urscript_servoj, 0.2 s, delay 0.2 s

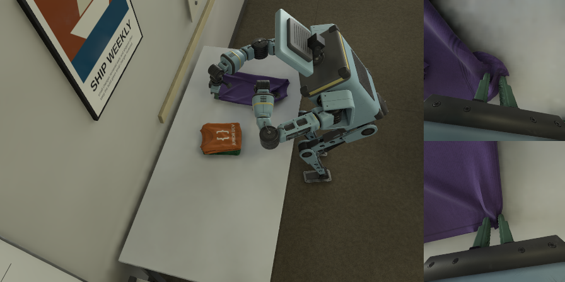R joints 123 3 -83 45 -100 90 -126, 687 -65 15, 6 -1 -100, 22 98 0, 17. L joints 118 25 -83 118 85 -96 79, 422 61 14, 1 -1 -100, 23 97 -1, 20. Torso joints 251. Base. Camera 505 1332 1638, 10 -55 -83, -99 -3 -10
servoj([2.1508, 0.0583, -1.4520, 0.7772, -1.7375, 1.5768, -2.2072]) # right
rq_move(216) # right
servoj([2.0681, 0.4442, -1.4435, 2.0618, 1.4815, -1.6815, 1.3702]) # left
rq_move(209) # left
set_torso([0.251])
set_base([0.000, 0.000, 0.0000])

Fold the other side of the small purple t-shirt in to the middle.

servoj([2.1438, 0.0802, -1.4539, 0.8082, -1.7394, 1.5719, -2.1976]) # right
rq_move(230) # right
servoj([2.0653, 0.4284, -1.4496, 2.0546, 1.4756, -1.6818, 1.3792]) # left
rq_move(229) # left
set_base([0.000, 0.000, -0.0003])
